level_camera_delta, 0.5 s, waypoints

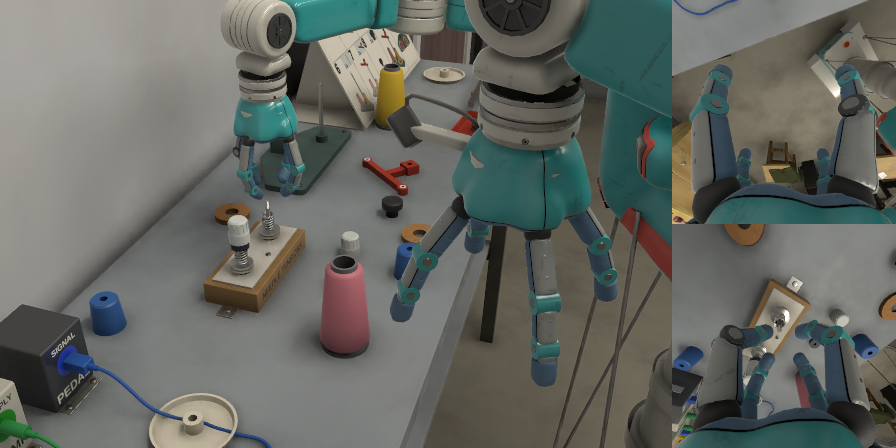R -95 475 880, 1 100 0, 82 0 -57, 36, tips 0 -25 123, 25 0 123, 0 25 123, -25 0 123. L 113 315 413, 0 100 0, -13 0 99, 126, tips 0 73 123, 73 0 123, 0 -73 123, -73 0 123. Base. Camera 599, -1 52 85, 100 1 0

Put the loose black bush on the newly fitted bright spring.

R568513450500500500501t500499500i500500500m500500500r500500500 L500500500 B500500500
